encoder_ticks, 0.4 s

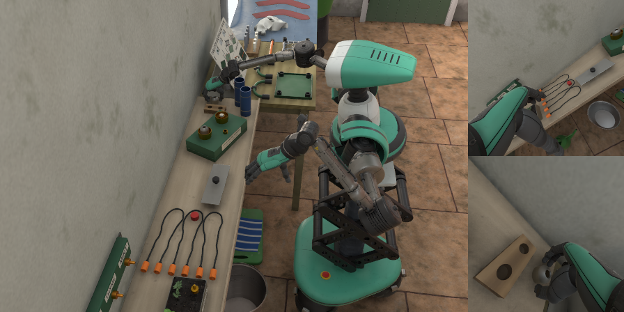R joints 101 52 -104 66 72 -45 19, 688 -414 24, 0 -21 -98, 100 3 -1, 45, tips 15 17 124, 23 77 125, 6 76 125, -10 40 66, -21 39 59. L joints 111 102 -53 117 100 -98 17, 351 429 335, 0 0 -100, -100 1 0, 96, tips 15 12 123, 21 -106 124, 4 -106 125, -13 -107 122, -28 -104 102. Torso joints 196. Base. Camera 289 1436 1316, 12 -74 -66, -99 -15 -2
3202,2643,860,2799,2872,1535,2268,45,15,17,124,23,77,125,6,76,125,-10,40,66,-21,39,59,3310,3211,1450,3376,3189,937,2238,96,15,12,123,21,-106,124,4,-106,125,-13,-107,122,-28,-104,102,196,0,0,2048

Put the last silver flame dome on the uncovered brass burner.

3201,2644,863,2799,2879,1538,2253,33,15,22,124,23,71,125,6,68,125,-10,40,66,-20,39,58,3310,3211,1449,3375,3189,937,2238,96,15,12,123,21,-106,124,4,-106,125,-13,-107,122,-28,-104,102,196,0,0,2048
